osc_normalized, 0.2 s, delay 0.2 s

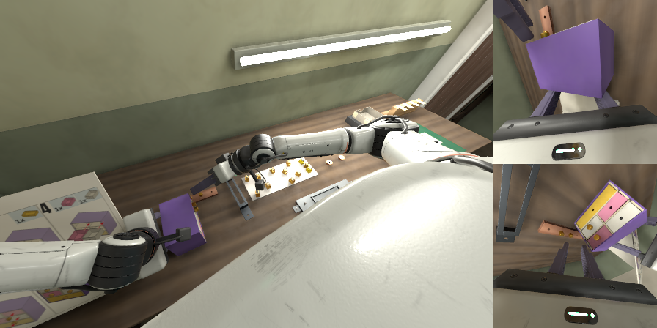R 465 -74 85, 38 66 -65, -40 75 52, 32. L 416 70 47, 51 -7 -85, -85 12 -52, 70. Base. Camera 135 -42 552, 54 -36 -76, -55 -84 0

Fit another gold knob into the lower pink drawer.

[0.035, 0.004, -0.036, -0.198, -0.279, 0.201, 0.50, 0.000, 0.000, 0.000, 0.000, 0.000, 0.000, -0.09, 0.000, 0.000, 0.000]
